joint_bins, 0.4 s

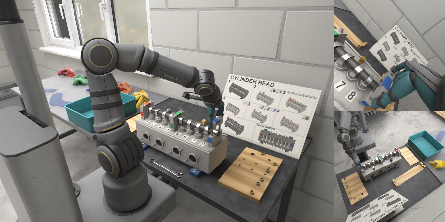R joints -91 19 -116 126 54 37 -59, 441 -74 998, 0 0 -100, 100 0 0, 51, tips 13 -4 105, 13 80 105, 6 38 52. Torso joints 524. Base. Camera -247 -466 1433, 66 61 -44, 66 -75 -5

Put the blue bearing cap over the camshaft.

130 122 134 131 129 119 125 112 128 128 128 128 128 128 128 128 128 128 128 128 128
